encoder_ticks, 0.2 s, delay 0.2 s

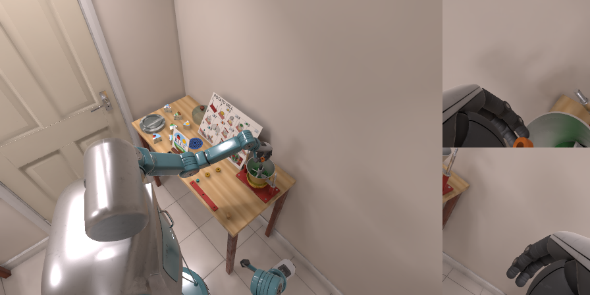R joints 42 39 -41 120 40 -86 35, 458 -164 290, -2 2 -100, 95 32 -2, 40, tips 16 20 124, 24 75 125, 7 75 125. L joints 41 19 -5 72 8 -73 14, 615 369 229, 2 3 -100, -96 -28 -3, 14, tips 14 -32 123, 23 -61 124, 6 -63 125. Torso joints 454. Base. Camera 211 -335 1211, 17 64 -75, 97 -25 0
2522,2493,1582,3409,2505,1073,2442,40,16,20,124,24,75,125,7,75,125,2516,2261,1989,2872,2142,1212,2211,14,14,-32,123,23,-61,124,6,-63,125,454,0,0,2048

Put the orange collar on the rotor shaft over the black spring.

2522,2493,1582,3409,2505,1073,2442,40,16,20,124,24,74,125,7,75,125,2509,2259,1989,2860,2140,1232,2212,0,15,-48,118,22,-53,122,6,-54,121,454,0,0,2048
